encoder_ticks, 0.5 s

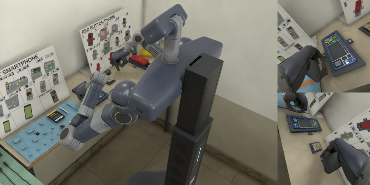R joints 57 50 -57 104 61 -89 -14, 484 -216 76, 0 0 -100, 77 63 0, 0, tips 21 44 80, 17 47 124, 6 44 74, -10 40 66, -22 39 60. L joints 29 50 -78 110 21 -95 66, 468 53 28, 0 -7 -100, -100 -6 1, 0, tips 17 -35 106, 19 -56 108, 7 -44 65, -10 -41 58, -21 -41 53. Torso joints 537. Base. Camera -434 849 1078, 45 -62 -64, -79 -61 4
2698,2612,1401,3237,2740,1041,1888,0,21,44,80,17,47,124,6,44,74,-10,40,66,-22,39,60,2379,2621,1165,3298,2281,971,2797,0,17,-35,106,19,-56,108,7,-44,65,-10,-41,58,-21,-41,53,537,0,0,2048

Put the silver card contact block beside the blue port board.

2699,2610,1401,3237,2740,1042,1888,0,21,45,80,18,47,124,6,44,74,-10,40,66,-22,39,60,2202,2638,1199,3217,2265,953,2879,0,18,-39,105,19,-52,106,7,-44,65,-10,-41,58,-21,-41,53,537,0,0,2048
